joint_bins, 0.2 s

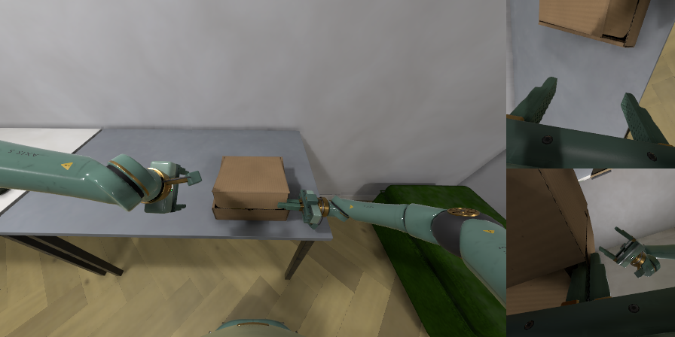R joints 62 37 -106 64 -138 -79 67, 458 -97 120, 3 100 8, -99 2 11, 2. L joints 115 51 -124 140 69 -81 30, 428 199 241, 58 -3 -82, -82 4 -58, 83. Torso joints 380. Base. Head 0 45. Camera 133 0 619, 71 0 -71, 0 -100 0

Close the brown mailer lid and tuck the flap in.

128 129 129 129 127 130 122 0 128 128 128 128 128 128 128 192 128 128 128 128 128 128
